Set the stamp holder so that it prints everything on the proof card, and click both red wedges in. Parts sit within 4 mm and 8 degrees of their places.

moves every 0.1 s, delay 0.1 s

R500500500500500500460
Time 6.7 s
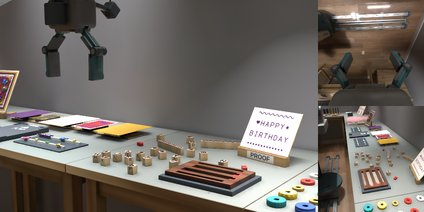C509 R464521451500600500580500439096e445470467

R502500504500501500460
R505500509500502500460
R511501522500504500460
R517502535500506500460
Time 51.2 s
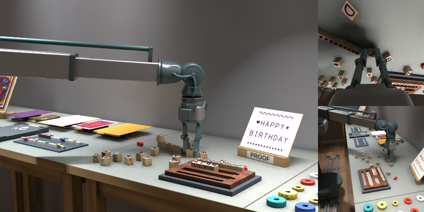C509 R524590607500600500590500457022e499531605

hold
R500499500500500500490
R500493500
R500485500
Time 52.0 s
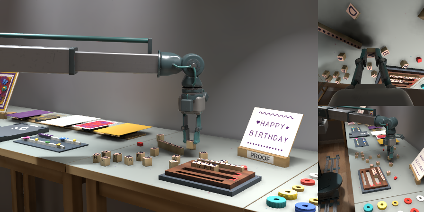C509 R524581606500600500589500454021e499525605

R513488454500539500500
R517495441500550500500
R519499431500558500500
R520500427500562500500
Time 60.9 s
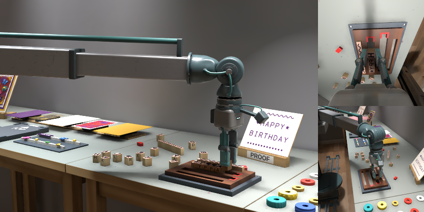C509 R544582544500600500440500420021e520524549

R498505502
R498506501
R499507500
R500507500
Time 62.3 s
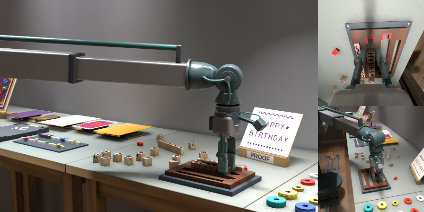C509 R543587545500600500440500420026e519529550

R499486501
R498480503
R494480508500500500507
R487486519
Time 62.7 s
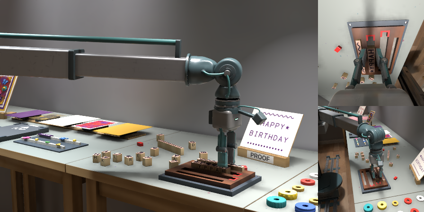C509 R543582545500600500440500420026e519525550

R477494531500499500500
R467499545
R460500555500498500500
R456500561
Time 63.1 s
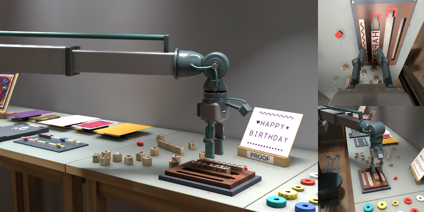C509 R534580557500600500440500420033e512522559

R455500564500498500500
R454500564500498500500
R454500564500498500500
R454500563500498500500
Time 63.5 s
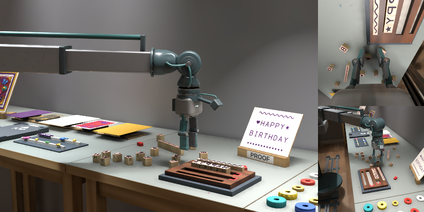C509 R518579579500600500442500418033e495522579

R455500562
R458501558501498500500
R463502551
R473504538
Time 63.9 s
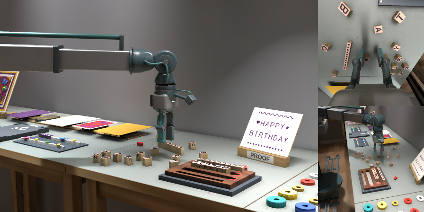C509 R502580601501600500444500417033e479522598

R482507525500499501500
R491508512
R496508505
R499506501
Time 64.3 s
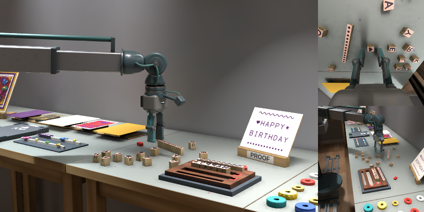C509 R496582609500600500445500417033e471524607

hold
hold
R501500500
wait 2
R500506500
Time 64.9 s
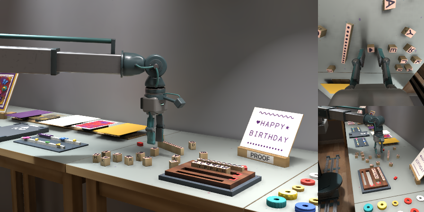C509 R496583609500600500445500416033e471525608

R500512500
R500516500
R501516500
R500512500
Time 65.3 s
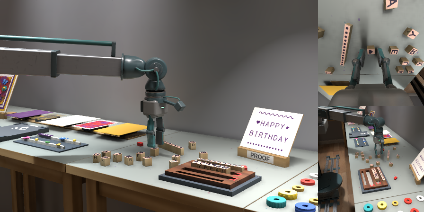C509 R496586609500600500445500416033e471528608

R500508500500500500481
hold
hold
hold
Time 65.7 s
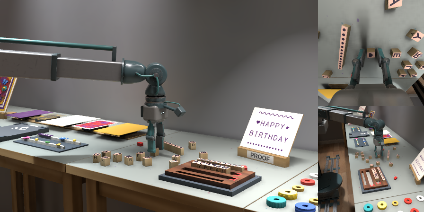C509 R496590609500600500445500416030e471531608

hold
hold
R500499500
R500493500500500500490
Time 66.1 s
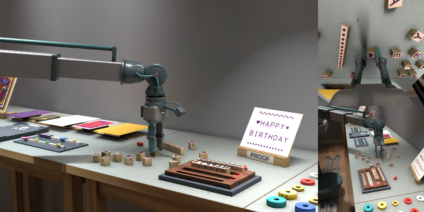C509 R496590609500600500445500416021e471531608

R500485500
R501476499
R503470496
R509473487500501500500
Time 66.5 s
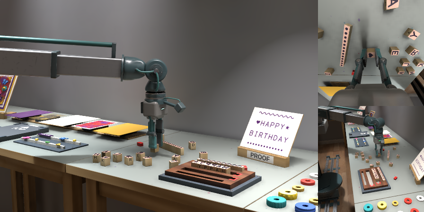C509 R496585609500600500445500416021e471527608

R517478477
R527488463
R536495453500501500500
R541499445500502500500
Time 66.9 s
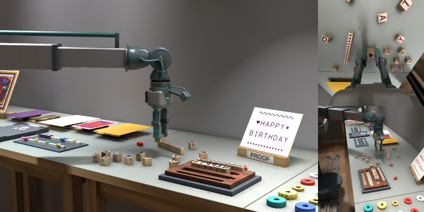C509 R501577602500600500444500417021e476520601

R544500442
R544500441500502500500
R544500441
R544500441499502499500
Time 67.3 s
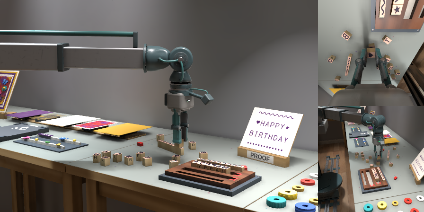C509 R517577583500600500443500418021e492520584

R544500441
R544500441500502499500
R544500442500502500500
R541501446
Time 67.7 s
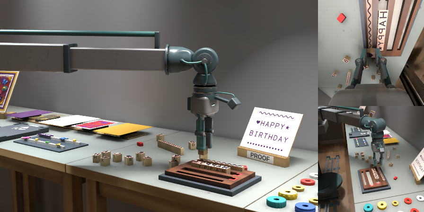C509 R532577562500600500441500419021e507520565

R536502453
R526506464
R517509476
R508512488500501500500
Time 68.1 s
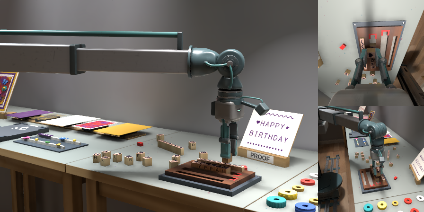C509 R546578544500600500440500420021e521520549

R503511496
R501509500
hold
R500503500
